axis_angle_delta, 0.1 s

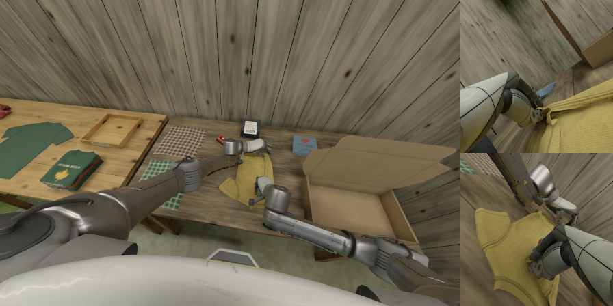R 457 -81 31, 0 0 -100, 98 20 0, 6, tips 17 39 134, 25 61 135, 6 62 135, -12 62 131. L 707 -121 34, 22 -60 -77, -27 72 -64, 6, tips 17 -39 134, 25 -61 135, 7 -62 135, -12 -62 131. Base. Head 9 52. Camera 130 10 734, 61 9 -79, 15 -99 0

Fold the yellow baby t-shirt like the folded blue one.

right position: 0.1 0.1 0.1; gripper: 1.1; thumb: -0.1 -0.3 0.1; index: -0.1 0.2 0.0; middle: 0.0 0.1 0.0; ring: 0.0 0.2 0.0
left position: 0.0 0.2 0.2; gripper: 1.1; thumb: 0.0 0.3 0.0; index: 0.0 -0.2 0.0; middle: 0.0 -0.2 0.0; ring: 0.0 -0.2 0.0
base: 0.0 0.0 0.0
